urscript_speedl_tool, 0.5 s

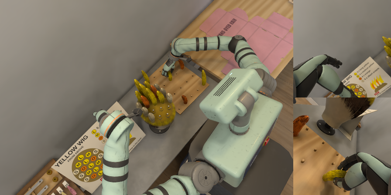R -12 1223 702, 4 100 2, -82 4 -58, 19, tips 13 25 103, 19 57 105, 5 55 105. L -217 762 251, 0 100 0, 79 0 -61, 81, tips 13 10 103, 18 -89 104, 3 -90 105. Base. Camera 1302, -11 91 41, 99 12 0

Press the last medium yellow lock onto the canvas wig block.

speedl(in_tool([0.002, -0.001, -0.053, 0.00, 0.00, 0.00]), a=5) # right
rq_move(255) # right
set_thumb([0.002, 0.023, -0.005]) # right
set_index([-0.001, -0.013, -0.002]) # right
set_middle([-0.002, -0.013, -0.004]) # right
speedl(in_tool([0.000, 0.000, 0.000, 0.00, 0.00, 0.00]), a=5) # left
rq_move(0) # left
set_thumb([0.000, 0.000, 0.000]) # left
set_index([0.000, 0.000, 0.000]) # left
set_middle([0.000, 0.000, 0.000]) # left
set_base([0.000, 0.000, 0.000])
